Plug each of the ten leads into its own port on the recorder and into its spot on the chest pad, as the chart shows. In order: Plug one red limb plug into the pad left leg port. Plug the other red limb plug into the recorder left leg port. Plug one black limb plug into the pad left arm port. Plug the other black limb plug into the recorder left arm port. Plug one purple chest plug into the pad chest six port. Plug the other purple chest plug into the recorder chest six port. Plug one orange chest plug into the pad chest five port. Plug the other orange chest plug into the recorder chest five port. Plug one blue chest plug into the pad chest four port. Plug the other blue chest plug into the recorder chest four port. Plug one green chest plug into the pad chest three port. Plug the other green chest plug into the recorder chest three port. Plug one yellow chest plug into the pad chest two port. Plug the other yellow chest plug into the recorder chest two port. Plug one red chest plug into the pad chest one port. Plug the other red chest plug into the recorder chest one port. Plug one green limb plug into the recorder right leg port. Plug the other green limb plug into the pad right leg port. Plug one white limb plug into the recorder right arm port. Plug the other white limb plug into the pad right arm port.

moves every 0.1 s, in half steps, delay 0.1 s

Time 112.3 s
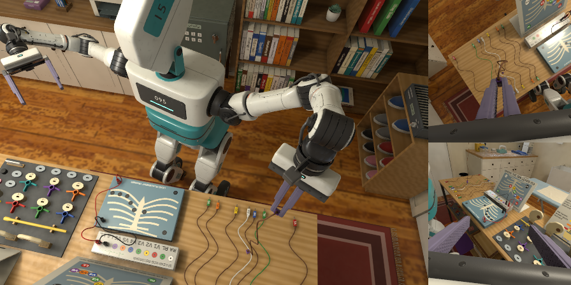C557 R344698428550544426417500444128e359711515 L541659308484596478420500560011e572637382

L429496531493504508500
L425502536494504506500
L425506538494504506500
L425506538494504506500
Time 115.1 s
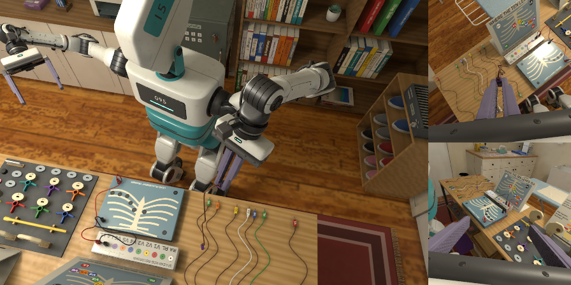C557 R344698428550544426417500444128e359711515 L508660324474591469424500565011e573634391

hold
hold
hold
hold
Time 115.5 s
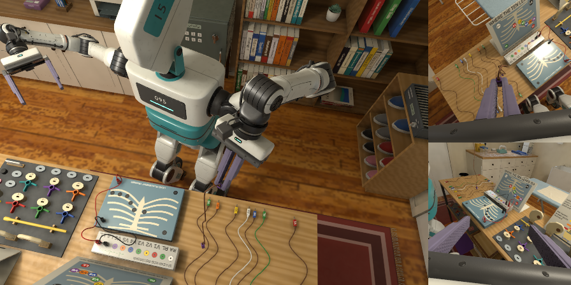C557 R344698428550544426417500444128e359711515 L508660324474591469424500565011e573634391

hold
hold
hold
hold
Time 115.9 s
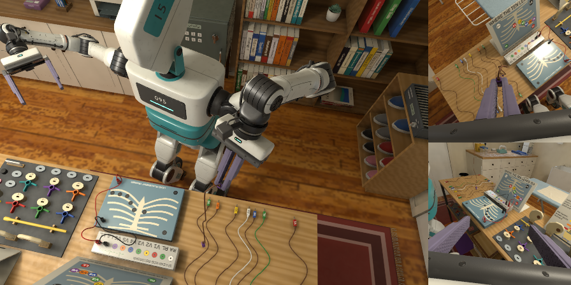C557 R344698428550544426417500444128e359711515 L508660324474591469424500565011e573634391

hold
hold
hold
hold
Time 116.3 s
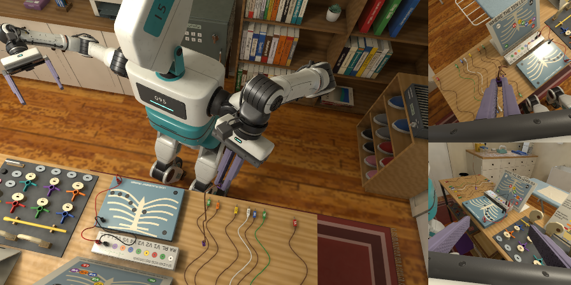C557 R344698428550544426417500444128e359711515 L508660324474591469424500565011e573634391

hold
hold
hold
hold
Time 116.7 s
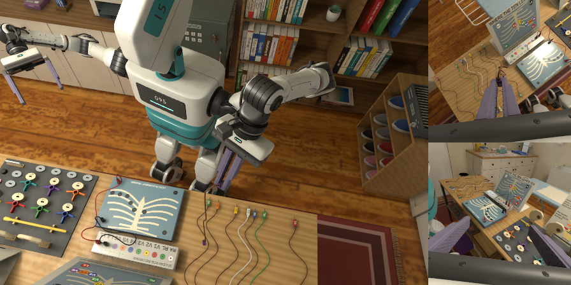C557 R344698428550544426417500444128e359711515 L508660324474591469424500565011e573634391

hold
hold
hold
hold
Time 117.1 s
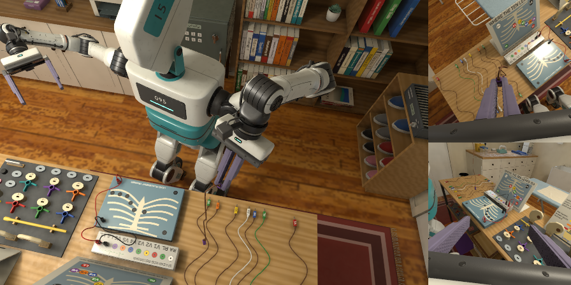C557 R344698428550544426417500444128e359711515 L508660324474591469424500565011e573634391

hold
hold
hold
hold
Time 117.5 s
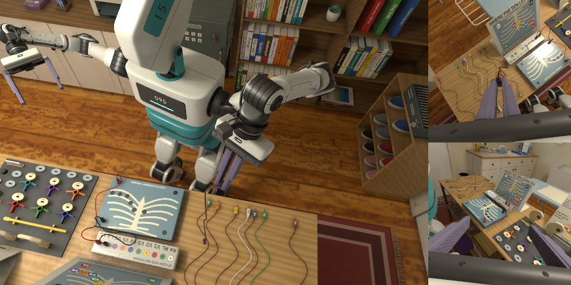C557 R344698428550544426417500444128e359711515 L508660324474591469424500565011e573634391

hold
hold
hold
hold
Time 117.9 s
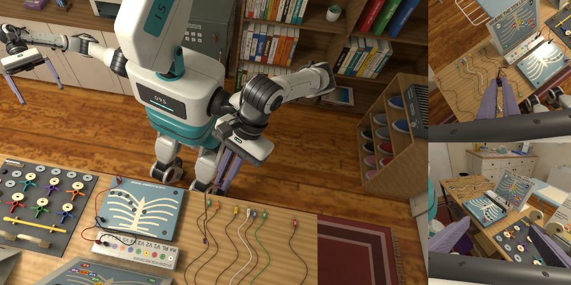C557 R344698428550544426417500444128e359711515 L508660324474591469424500565011e573634391

hold
hold
hold
Le503508488
Le508516479
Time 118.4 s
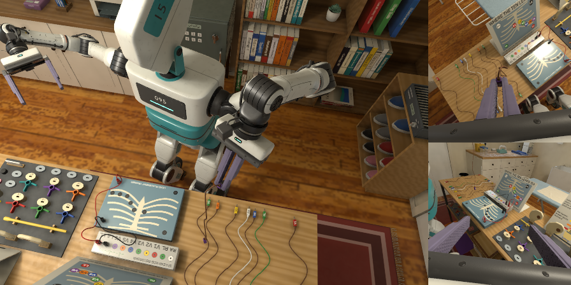C557 R344698428550544426417500444128e359711515 L508660324474591469424500565011e573634391

Le508518475
L500506500
L500518498498502502500e515520487
L500538494496508502500
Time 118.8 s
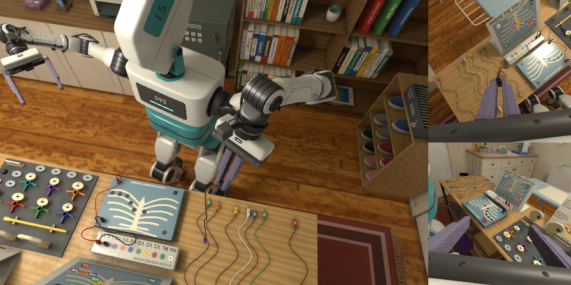C557 R344698428550544426417500444128e359711515 L508661324474591469424500565011e575637387

L501562488496512504500
L501584484496514506500
L501598484493518508500
L499602484493520508500
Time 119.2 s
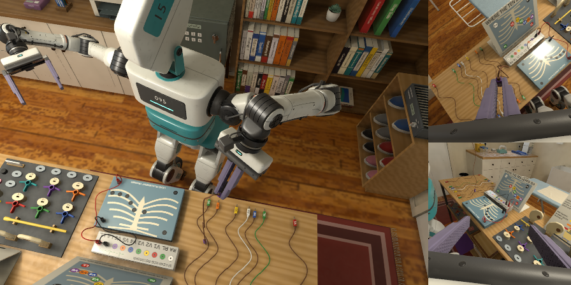C557 R344698428550544426417500444128e359711515 L508673321469590468429500570011e582648383

L497602486493520508500
L486596493493518508500
L468582502493518508500e485660431
L445564514495520508500e472616444
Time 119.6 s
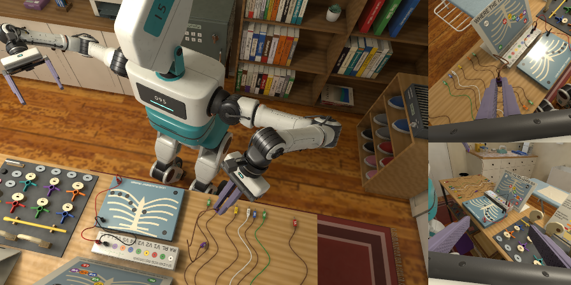C557 R344698428550544426417500444128e359711515 L507695319458585469440500580011e589678373

L426550527497520508500e480556470
L413536536495518508500e482528475
L405530539495518510500e467540459
L399528541495520512500
